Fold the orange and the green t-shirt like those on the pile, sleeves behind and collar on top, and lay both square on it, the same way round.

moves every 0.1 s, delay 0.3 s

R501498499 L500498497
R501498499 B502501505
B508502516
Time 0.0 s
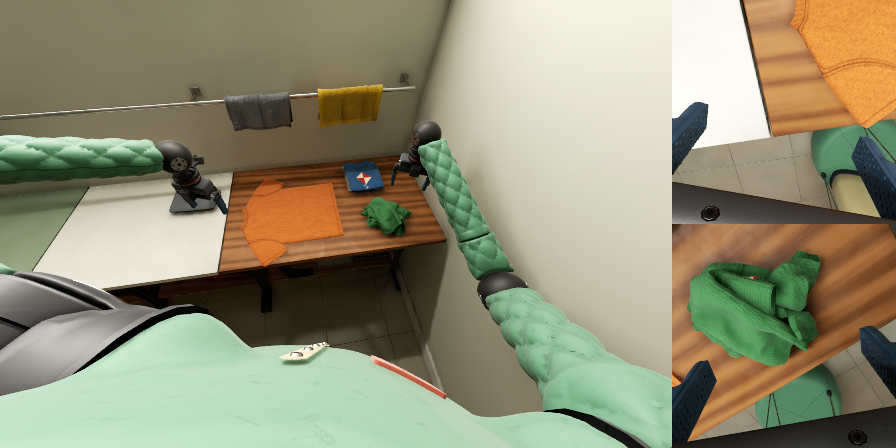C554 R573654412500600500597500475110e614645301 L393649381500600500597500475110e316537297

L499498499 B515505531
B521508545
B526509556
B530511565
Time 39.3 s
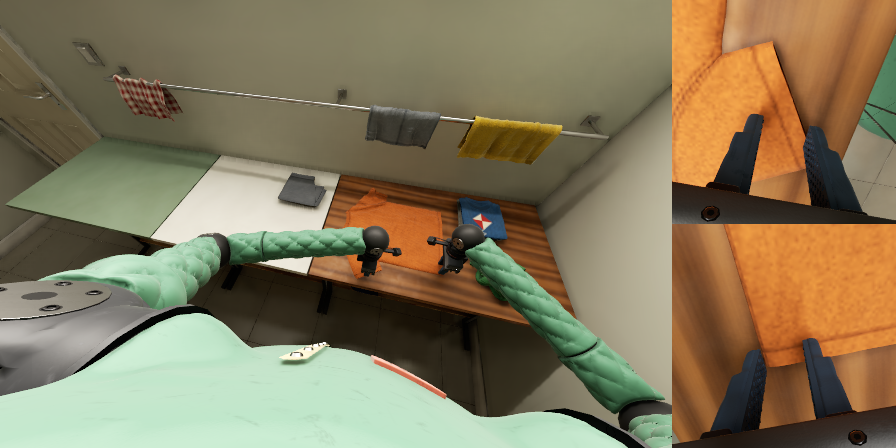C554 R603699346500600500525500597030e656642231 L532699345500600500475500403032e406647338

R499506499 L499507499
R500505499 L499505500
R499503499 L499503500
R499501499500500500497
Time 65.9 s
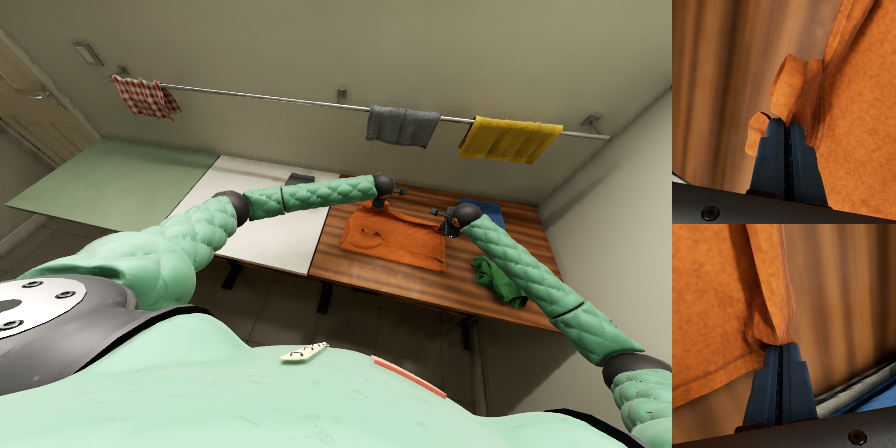C554 R616695391511589544522454586002e657637250 L548684417512589544478546414003e420626361

R496497487506500499500 L492498470505500499500
R496498487505500498500 L492500471505500499500
R496498488504500498500 L493502472504500499500
R496500489504500499500 L493505474504500499500e493507492
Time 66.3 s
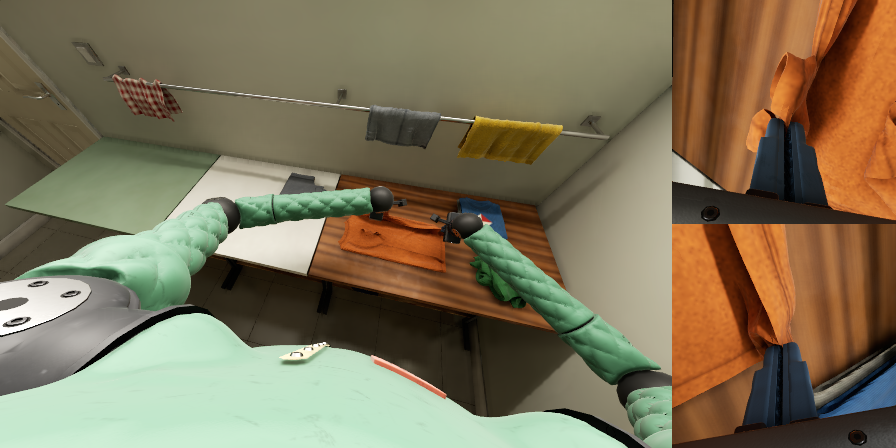C554 R615693386513584552521446581002e659637243 L545681404513584552479554419003e413629357

R497501491504500499500 L493508477504500499500e495506493
R497502491504500499500 L494511478503500499500
R497502492503500499500 L495511482503500499500
R498504493502500500500 L496512485503500499500
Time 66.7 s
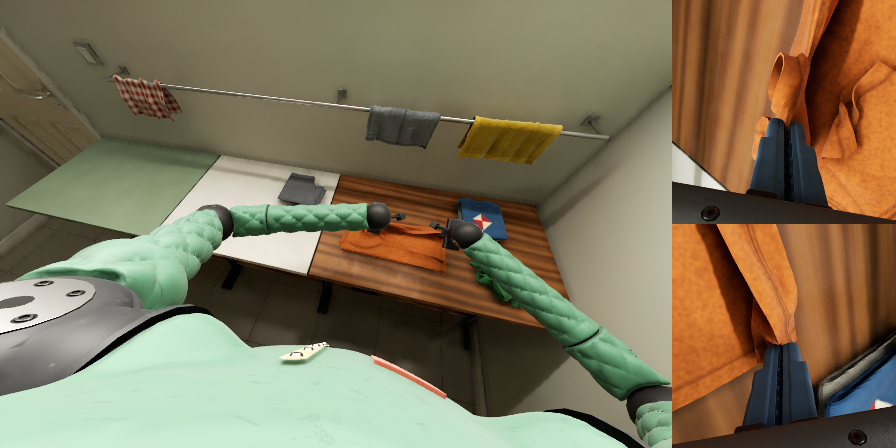C554 R614693381515581557520441578002e660637237 L542683393515580558480559422003e409633353

R498504495502500500500 L496513488
R498504496502500499500 L497513491502500499500
R498504497 L497513493
R499504498501500500500 L498512494501500500500
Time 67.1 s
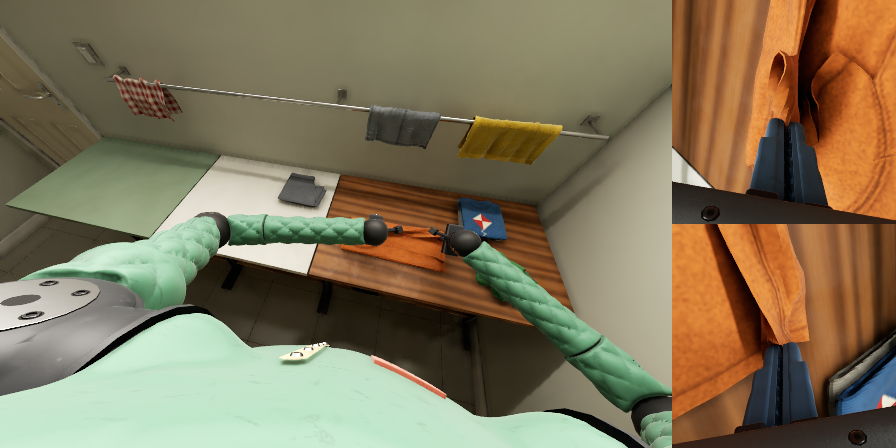C554 R613695379515578561520437575002e660638233 L540688386516578561481563425003e406636349

R499503498501500500500 L498511497
R499502499 L499509499
R499501499 L499505499
hold
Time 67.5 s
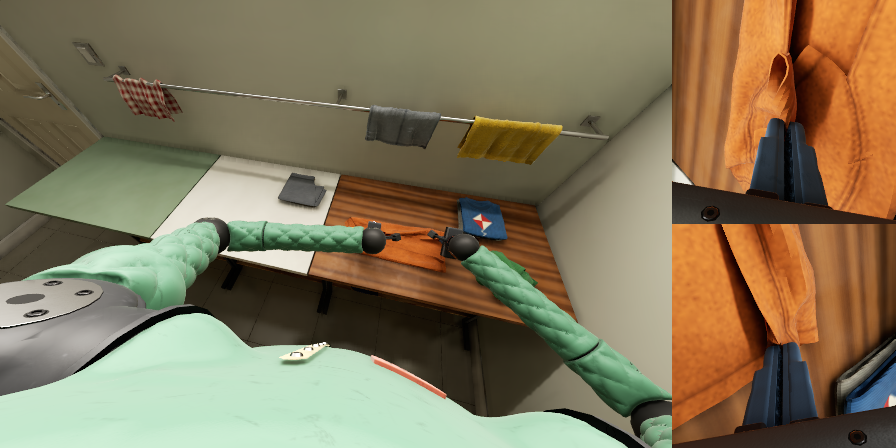C554 R613697378516577562519436574002e659639231 L540694383516577562481564426003e406639346

hold
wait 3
R498499498 L499499499
R498499495
R497500492 L499500498
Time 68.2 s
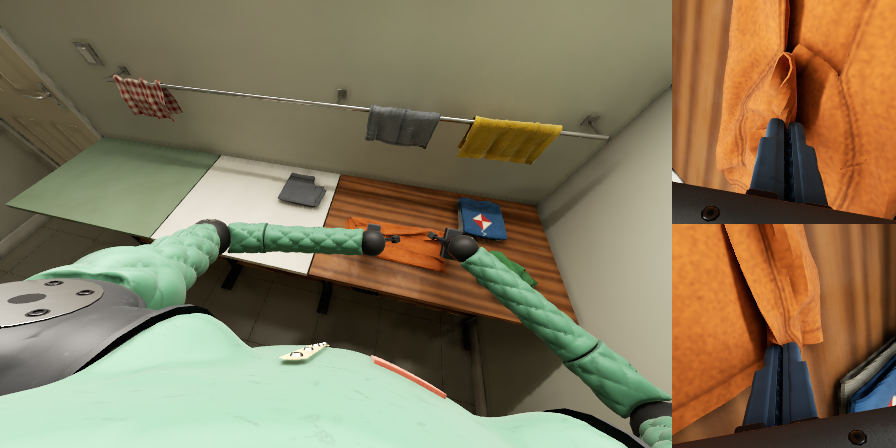C554 R613698378516577562519436574002e659639231 L540696383516577562481564426003e406640345

R497500490 L499501497
R497501489 L498502497
R497501490 L498501497
R497500492 L499501498
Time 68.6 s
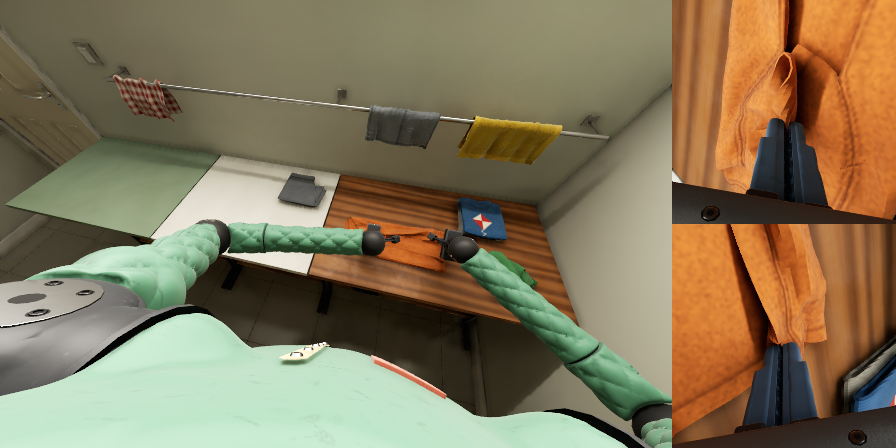C554 R612698376516577562519436574002e659639229 L540697383516577562481564426003e406640345

R498499494 L499500499
hold
L499499499
hold
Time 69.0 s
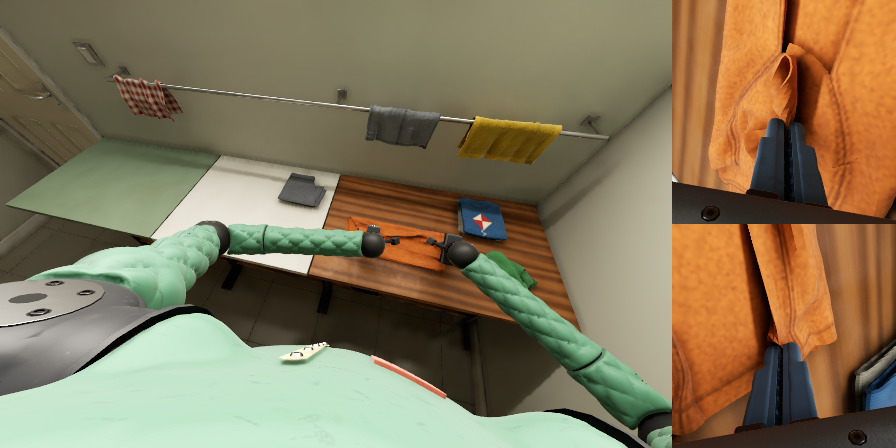C554 R611699372516577562519436574002e659639227 L539698382516577562481564426003e406641345

hold
R498499497
R498499495499500500500 L499499499499500500500
R498499493498500500500 L499499499498500500500
R497498492497500501500 L499499499497500501500
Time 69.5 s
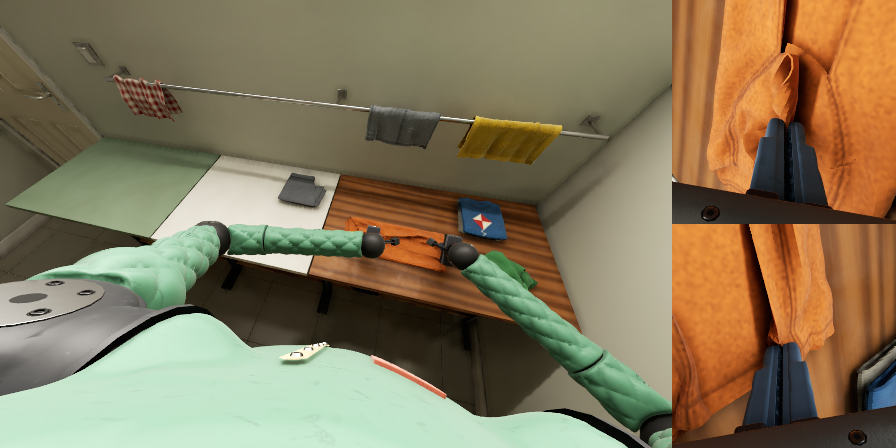C554 R611699371516577562519436574002e659639226 L539698382516577562481564426003e405641344

R496499492496500501500 L499499498497500501500
R497499493496500501510 L499499498496500501510
R498499495495500501506 L498499498494500501505
R499498497493500501513 L498498498493500501512e504494507
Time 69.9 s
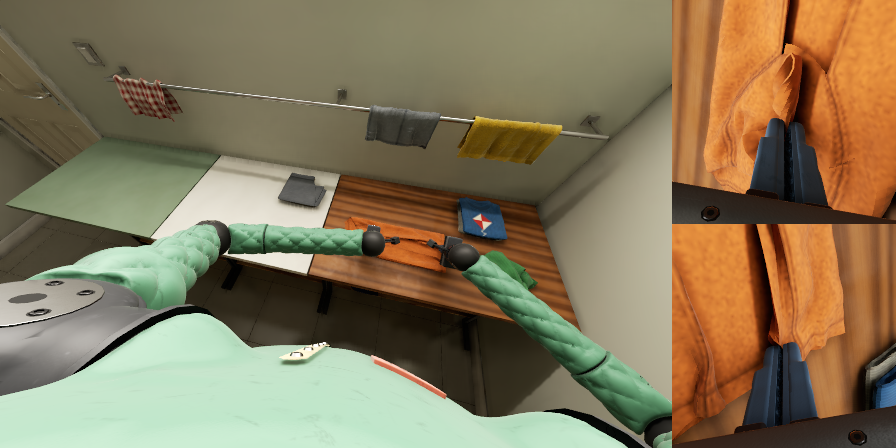C554 R610700369515579559520439577002e660638225 L539698382515579559480561423003e406641345

R499498497491500502500 L498499498492500502500
R498498497490500503509 L498499498491500503514
R498499497490500502500 L497499497490500502500
R498498497490500502500 L497498496490500502500
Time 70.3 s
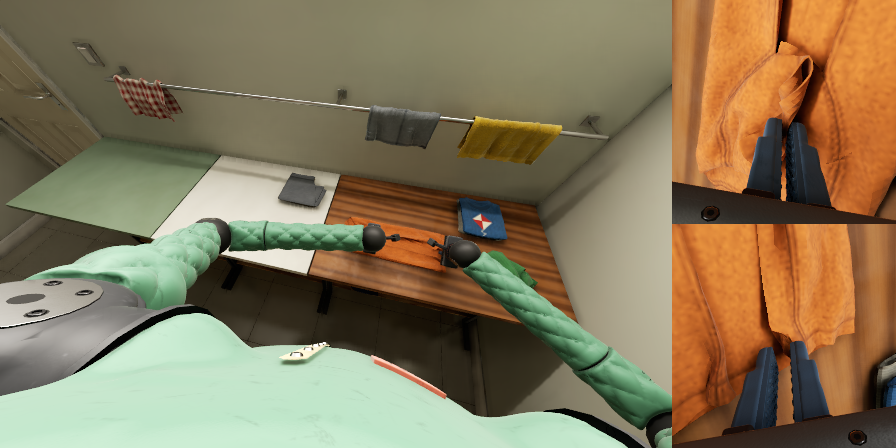C554 R610700367514584552521446582013e661637227 L539698381514584552479554418006e406640346

R497498495491500502500 L496499494490500502500
R498498493491500502500 L496499492490500502500
R497499490490500503500 L495499489490500502500
R497498489490500503500 L495499487490500503503
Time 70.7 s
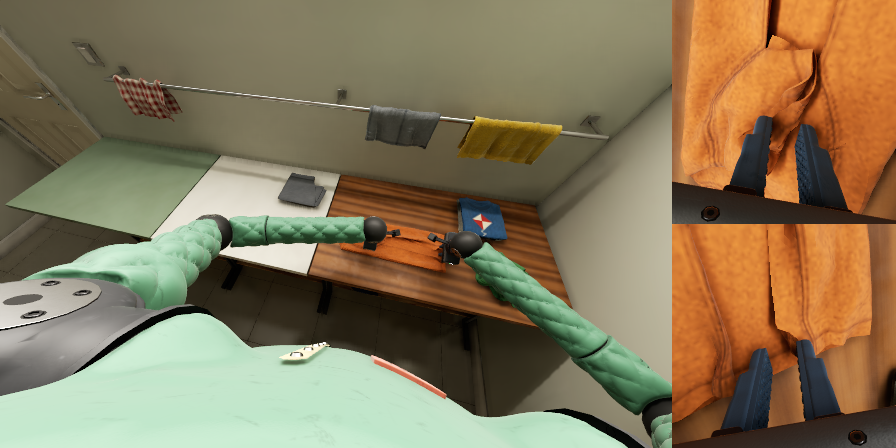C554 R610700365510592539523460589021e662635232 L538699380510591539477540411020e407638348

R496498488491500502500 L495500486491500503500
R496499488491500502500 L495500487492500502500
R497499491493500501500 L495500490494500501500
R498499494496500501500 L496499493496500501500
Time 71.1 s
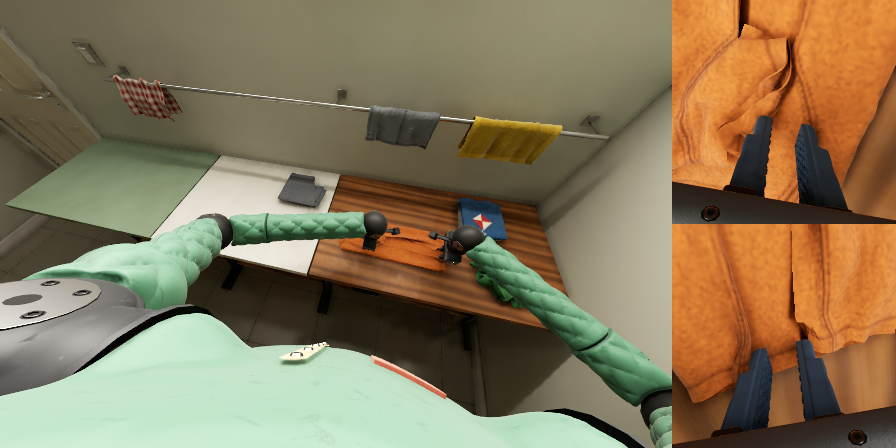C554 R609700362506596526524474593021e663634235 L537699375506597525476526406021e408637348

L498499496
R499498498499500500500 L499499498499500500500
hold
hold
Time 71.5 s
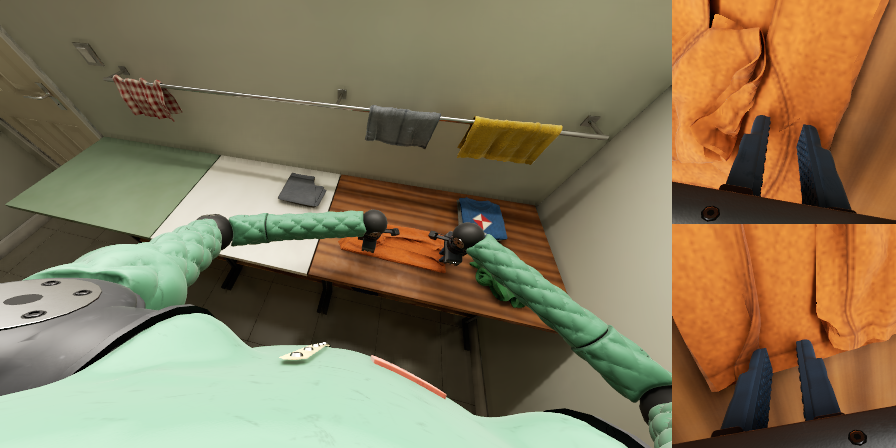C554 R608700358504598517525482595021e663634237 L535699372504598517476518405023e407638348

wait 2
R498496499500500500503 L499496500499500500500
R498493499499501500504 L499492500499500500503
R498489499498502501500 L500489501498500500500
R497487499497503501500 L499488501497500501503
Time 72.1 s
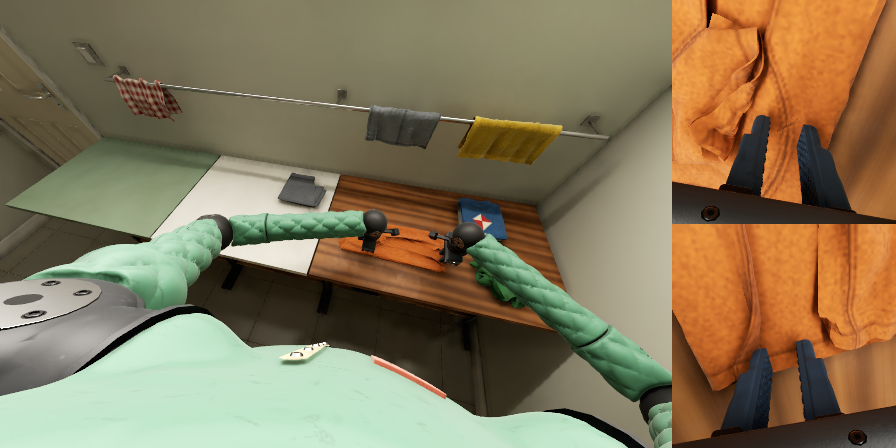C554 R608700358504599517524483595021e663634237 L535699371504599517476517405023e407638348

R497485499496504501500 L499488502496500501500
R496484499496505502504 L500488503496500501503
R493484498496507502500 L500491507496500501500
R490484497495508501503 L500493511495500501500
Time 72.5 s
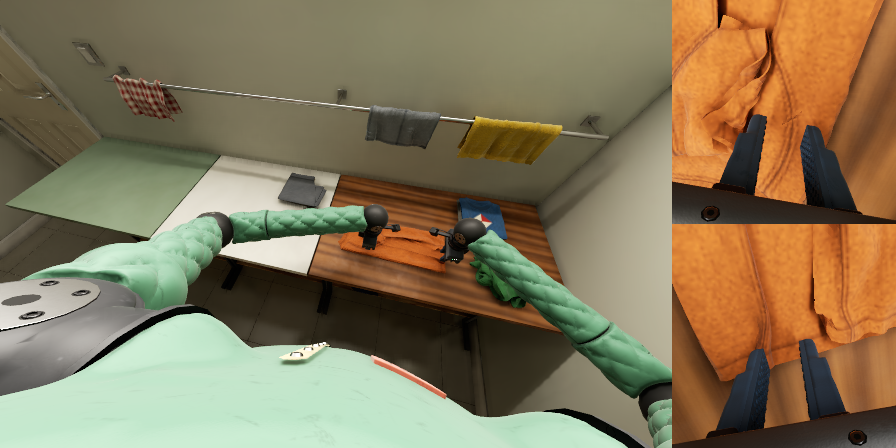C554 R607696358503599513528486595025e663633238 L535695372503599513476513404028e408637349

R486483497495511501500 L500494516494500501500
R483483497495513502500 L501495519495500501503
R482486497495514502500 L501496517496500501500
R483488497496514501505 L501497515497500501500
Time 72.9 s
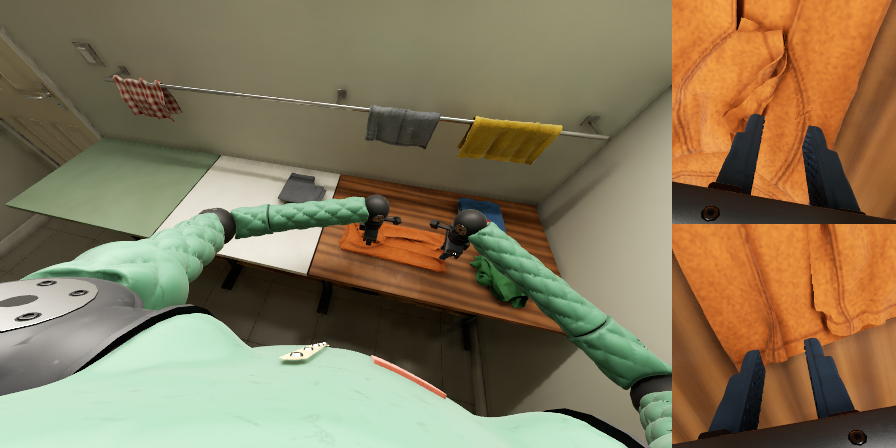C554 R604689357502600506539494592032e662634241 L536692376502600506475506403031e410635352

R482491497499514500500 L501501510
R482492497500514500500 L500505506
R482493498500513500500 L499509503
R483494499500513500504 L499512503
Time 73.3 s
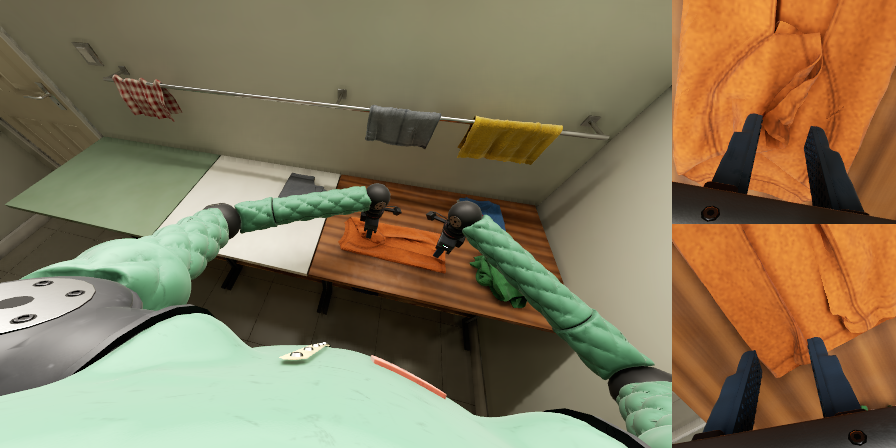C554 R597684356500600500557500582037e657638245 L537691383500600500475500403034e413633354

R486496499500511500500 L499511502
R490497499500508500500 L500507502
R495498499 L500503501
hold
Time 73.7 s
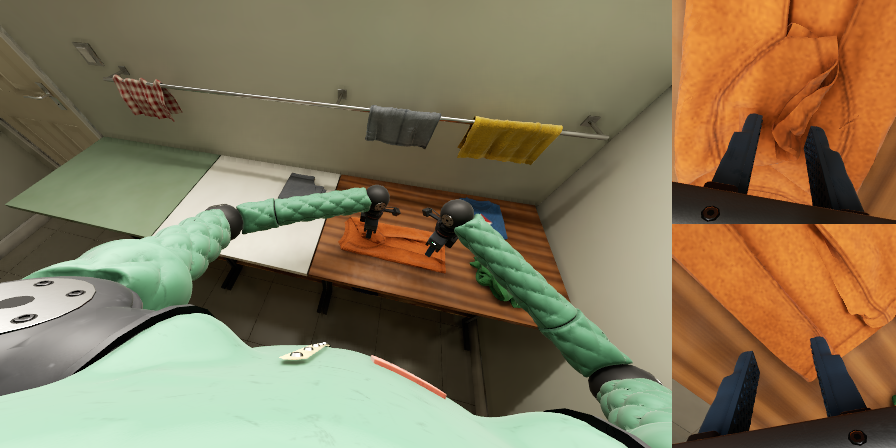C554 R590682356500600500572500569041e652643247 L537696385500600500475500403034e415634354

hold
hold
hold
R498498500
L498498500
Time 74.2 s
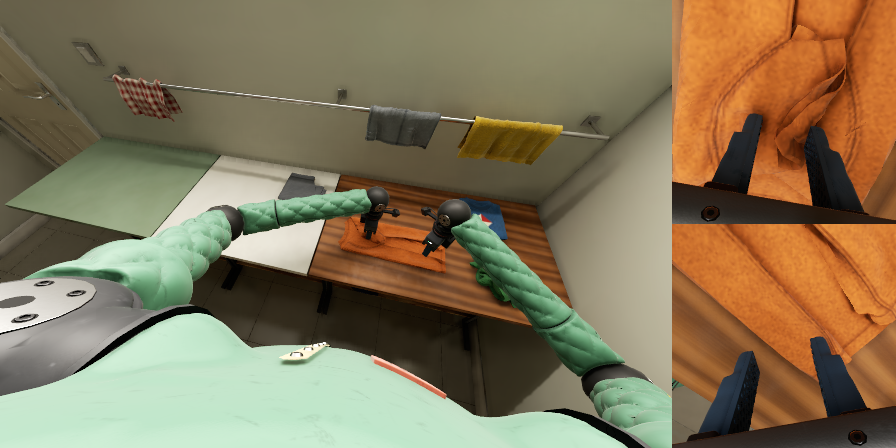C554 R588682356500600500576500565041e650645247 L537698386500600500475500403034e415634353

hold
hold
L499499499
hold
L499499499500500500466
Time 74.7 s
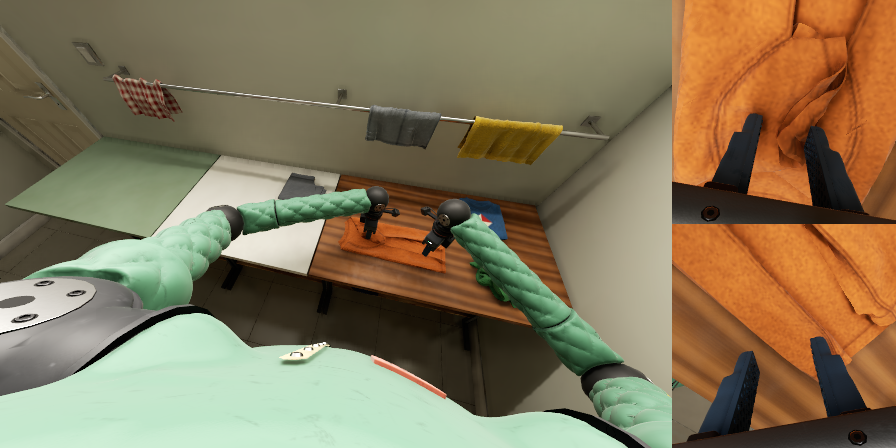C554 R588682356500600500576500565041e650645248 L537697386500600500475500403034e415634353

R498499499
hold
hold
R499498499
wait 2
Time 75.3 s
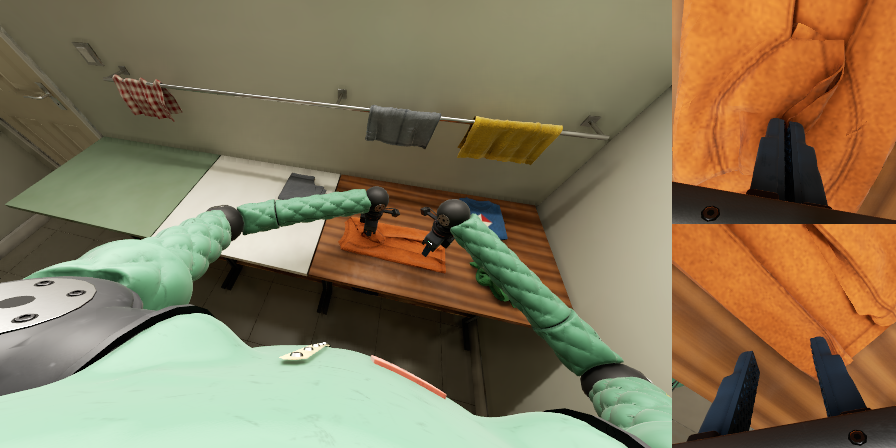C554 R588682356500600500576500565041e650645248 L537698386500600500475500403003e415634353

hold
L498498498502500499500
L498497496505500498500
L498497494509500498500
L498496493512500497500
L497496491514500496500
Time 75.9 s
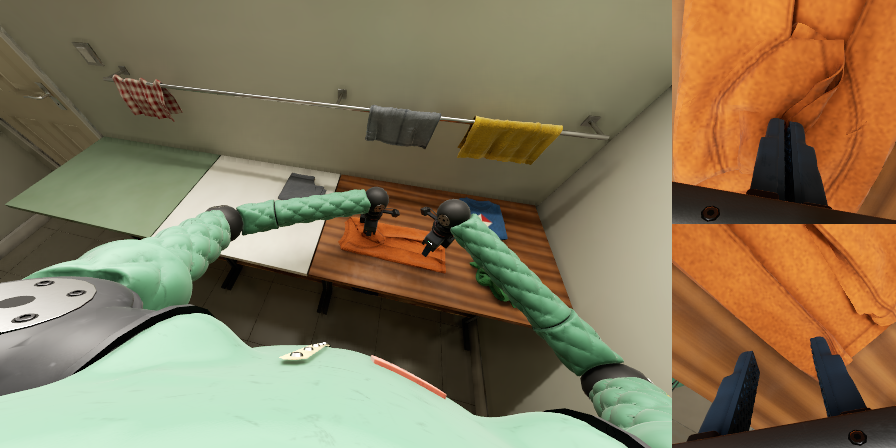C554 R588682356500600500576500565041e650645247 L537697386501600502475502403003e414634353

L497497490516500496500e488501495
L497498491516500496500
L497498491515500496500
L497499490515500497500
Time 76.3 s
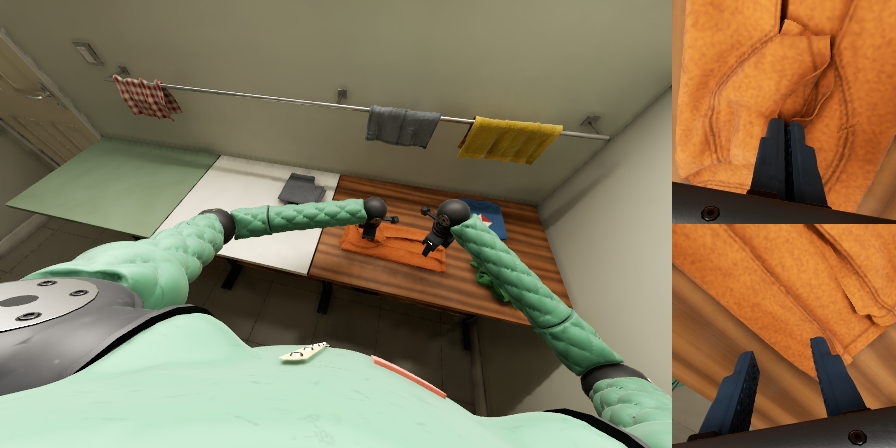C554 R588682356500600500576500565041e650645248 L536696382505598520476521405003e409635351

L497501489516500497500
L497503488516500496500
L496504488516500495500
L496505488516500496500
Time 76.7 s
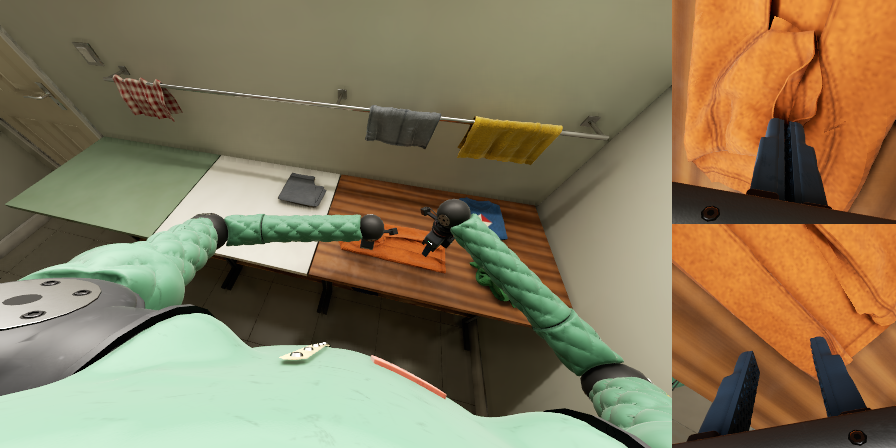C554 R588682356500600500576500565041e650645248 L535696379511590542478544413003e405636348

L497505490514500497500
L498503492511500497500
L499502494507500498500
L499500497504500499500
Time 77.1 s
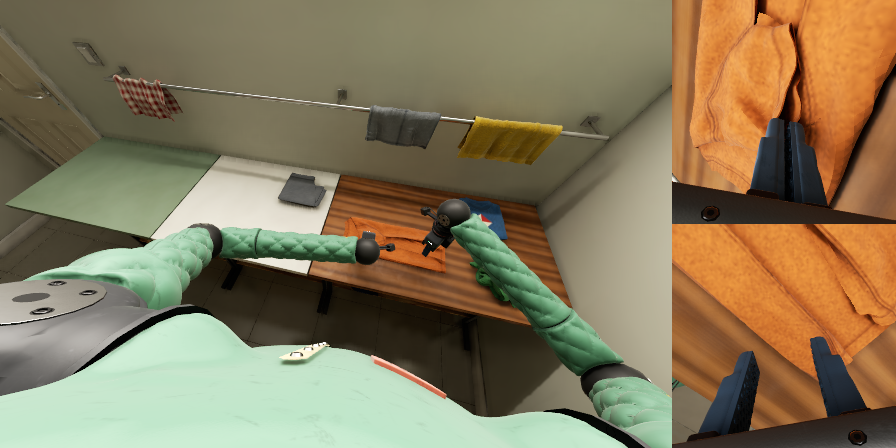C554 R588682356500600500576500565041e650645248 L534699374516577562481564425003e401641342

hold
hold
hold
hold
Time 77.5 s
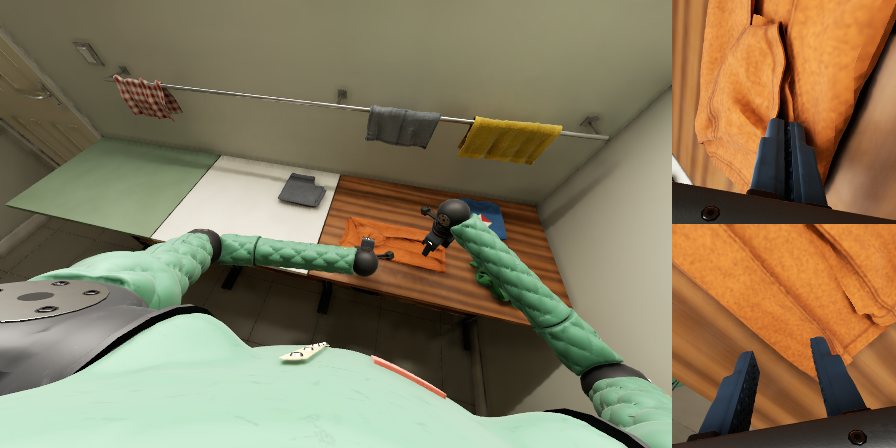C554 R588682356500600500576500565041e650645248 L534700372518570569483571432003e400644339

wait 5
L499499499
L499499499500500500510
L499499499499500500506
L499499499498500500508
L498499498497500501500
L498499496496500501507
L498498495495500501500
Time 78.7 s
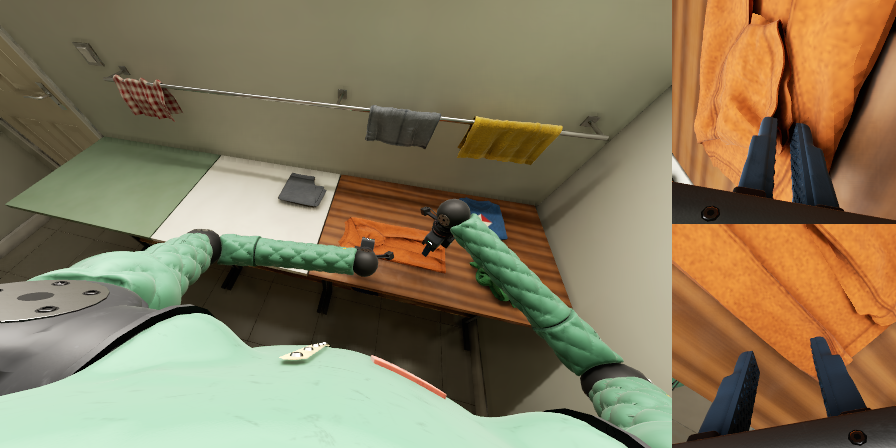C554 R588682356500600500576500565041e650645248 L534700372517571568483570431012e400644339

L497497493494501502500
L496495491492502503500
L495494489491502503500e500493508
L496494490492501503500e501494508
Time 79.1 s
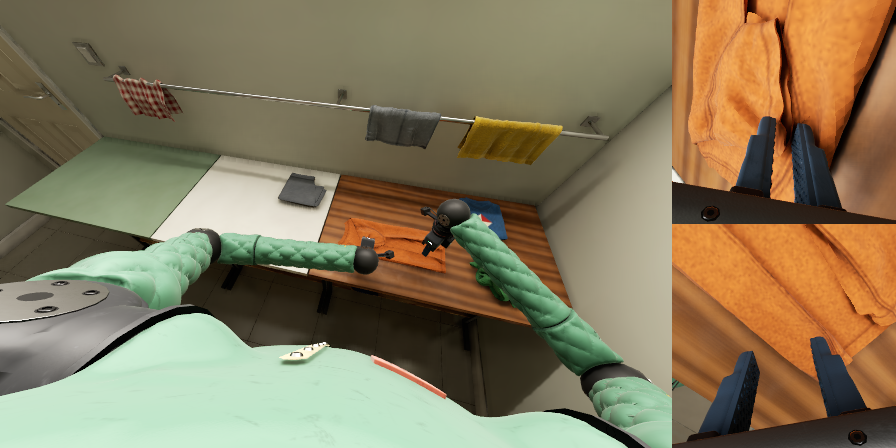C554 R588682356500600500576500565041e650645248 L533700371516575564481566427015e400643339

L497495492494501502500
L498497495496501501500
L498498497
hold
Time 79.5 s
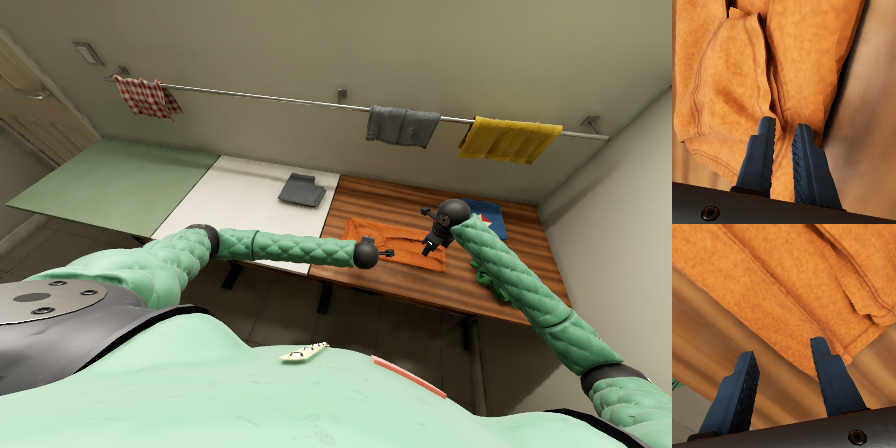C554 R588681356500600500576500565041e650645248 L532698367514583554477556421015e399641341

hold
R498499499500501500500 L498498501499501501503
R497499499 L497496503497502502500
R495498498501502500500 L495493505495503503500
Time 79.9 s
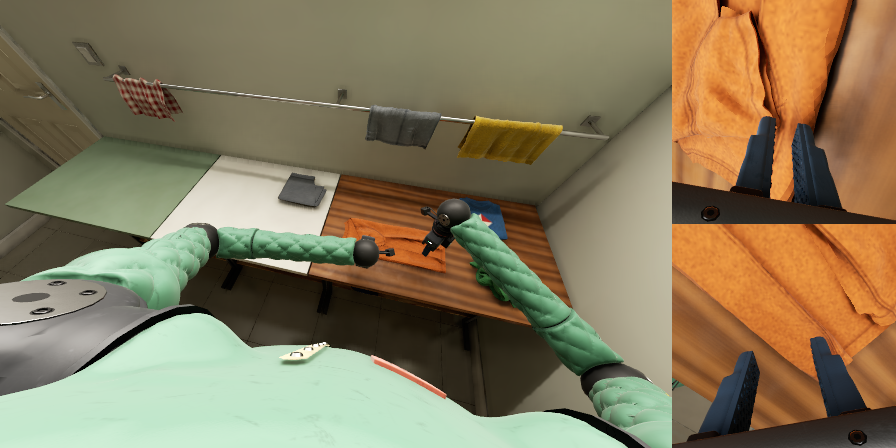C554 R588681356500600500576500565041e650645248 L532697366514585551476553419015e399640342

R493498498501503500497 L493491507493505504500
R491499497501504500500 L492489509492507505500
R490499497501504499500 L491488511490508506504
R489499497501505499500 L490488512490509506500
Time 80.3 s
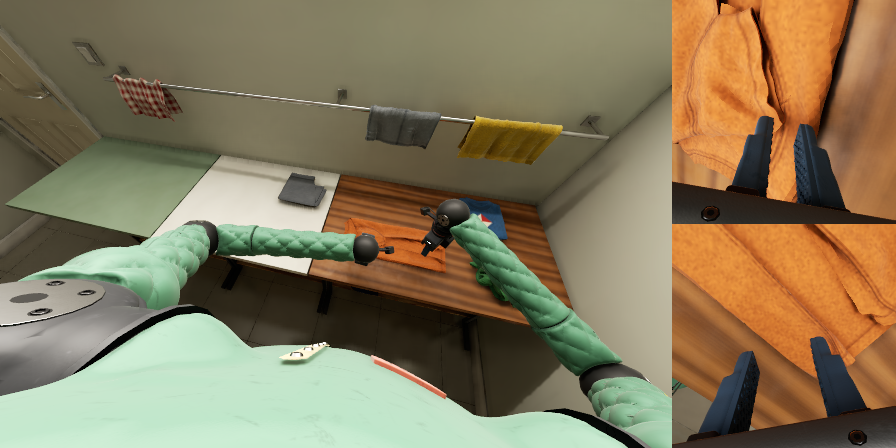C554 R587681356500600501577500564041e650646248 L531696367513587547472549417018e398638344

R488498497502505500500 L489488513489510506500
R487498497502505500500 L490489512490510506500
R486499497502506500500 L492489512491510506500
R485499497501507500500 L493493512493511505500
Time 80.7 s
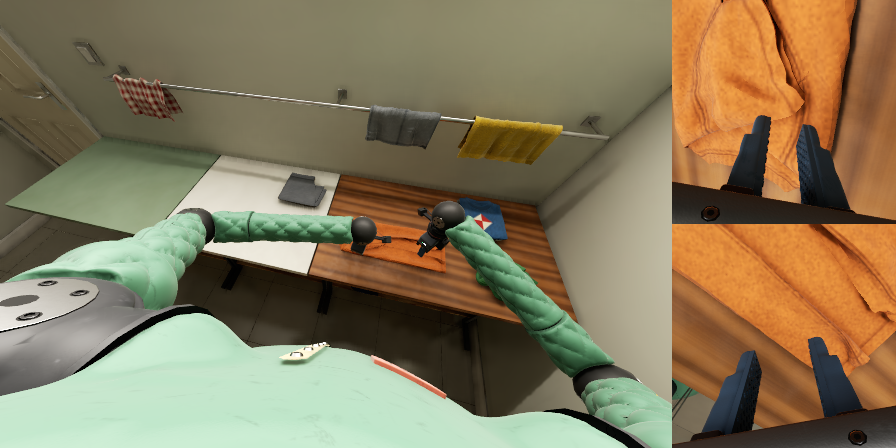C554 R583682355500600502581498559038e647648248 L527692372510594534458534416022e397631350

R485499497501507500497 L493495512495511504503
R485499498502506500500 L494497511496511502500
R486499499502506500500 L496499510497511501500
R486499500501506500500 L496500512498513501500
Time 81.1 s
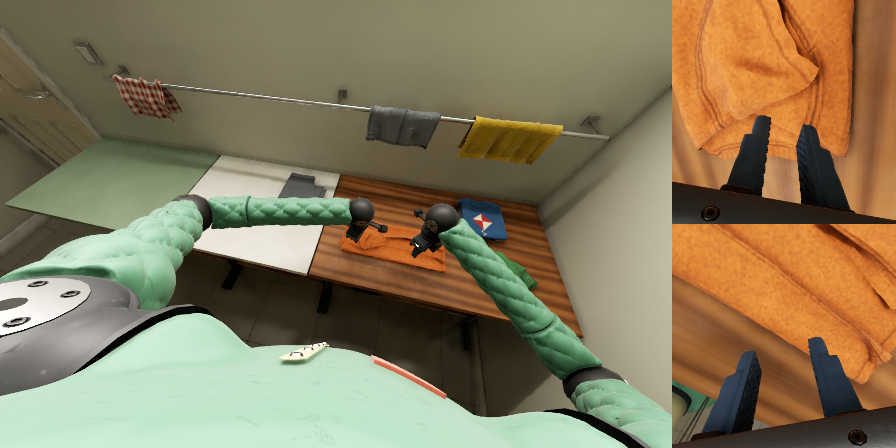C554 R578682354501600504586497551038e643651247 L524688378505598520443519420022e396623355

R486499501501506499500 L497501512498514501500
R485500502501506499500 L497503513497515501500
R484500503501506500500 L498503513497517501500
R483501503501506500500 L498503514497518500500
